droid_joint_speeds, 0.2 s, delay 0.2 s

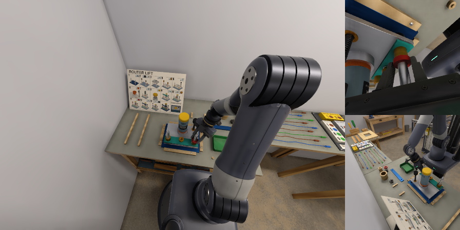R joints 1 33 109 24 65 28, 332 76 95, -38 37 -85, -69 -72 0, 36. Torso joints 528. Base. Head 9 52. Camera 15 165 707, 61 9 -79, 15 -99 0

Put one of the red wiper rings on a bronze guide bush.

[0.01, 0.01, -0.01, 0.00, 0.01, 0.00, 0.55, 0.000, 0.000, 0.000, 0.00, 0.00, 0.00]
